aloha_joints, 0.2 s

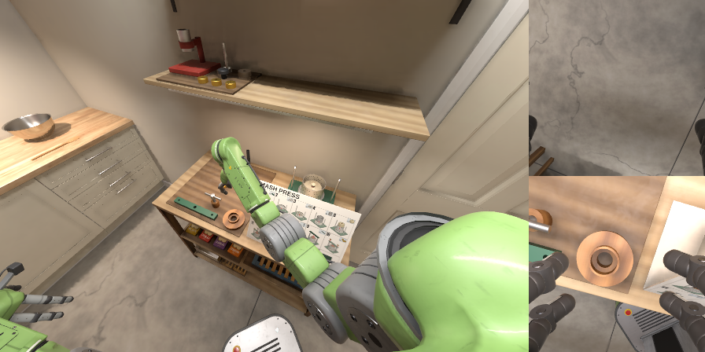R joints -14 13 58 44 124 136 -100, 610 -90 1082, 16 -6 -99, -48 -88 -3, 70, tips 19 -43 147, 18 43 147, -18 43 147, -18 -43 147. L joints 50 -5 61 66 136 140 140, 421 540 1076, 27 6 -96, -49 -85 -19, 126, tips 18 74 147, 18 -74 147, -18 -74 147, -18 74 147. Torso joints 831. Base. Head -21 46. Camera 109 -27 1679, 65 -25 -72, -36 -93 0
[0.876, -0.085, 1.069, 1.148, 2.378, 2.440, 2.436, 1.00, 0.018, 0.074, 0.147, 0.018, -0.074, 0.147, -0.018, -0.074, 0.147, -0.018, 0.074, 0.147, -0.242, 0.233, 1.010, 0.766, 2.159, 2.367, -1.751, 0.55, 0.019, -0.043, 0.147, 0.018, 0.043, 0.147, -0.018, 0.043, 0.147, -0.018, -0.043, 0.147, 0.831, 0.000, 0.000, 0.000, -0.366, 0.802]

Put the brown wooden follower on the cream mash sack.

[0.876, -0.084, 1.069, 1.147, 2.378, 2.440, 2.435, 1.00, 0.018, 0.074, 0.147, 0.018, -0.074, 0.147, -0.018, -0.074, 0.147, -0.018, 0.074, 0.147, -0.271, 0.289, 0.886, 0.683, 2.300, 2.217, -1.989, 0.56, 0.019, -0.043, 0.147, 0.018, 0.043, 0.147, -0.018, 0.043, 0.147, -0.018, -0.043, 0.147, 0.831, 0.000, 0.000, 0.000, -0.366, 0.802]
